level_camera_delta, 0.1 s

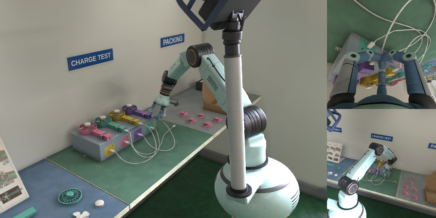R -46 684 1500, -31 94 -17, -35 -28 -89, 0, tips 0 -8 134, 7 4 134, -5 4 133. Base. Camera 796, 0 38 92, 100 1 0

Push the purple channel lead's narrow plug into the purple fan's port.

R497501501500500500500t500508494i490495492m508494493
